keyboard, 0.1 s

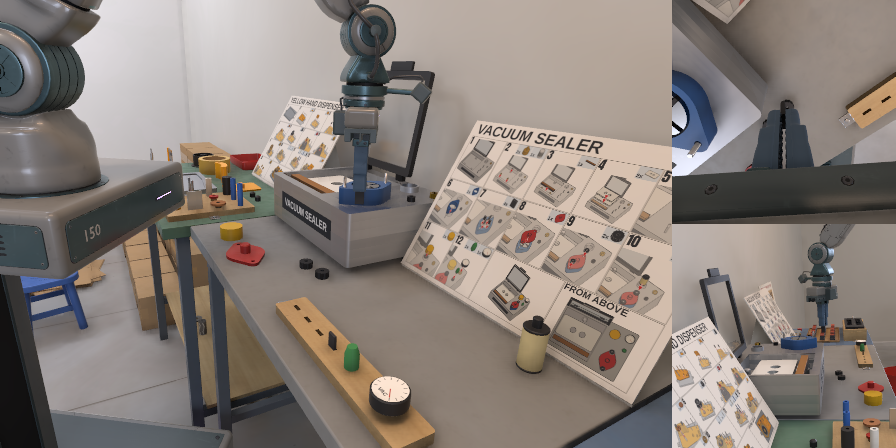R 44 165 693, 0 100 0, -11 0 -99, 3. Camera 337, 1 32 95, 100 -3 0

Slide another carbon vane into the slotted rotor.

> d7 r6 w23 q7 x3
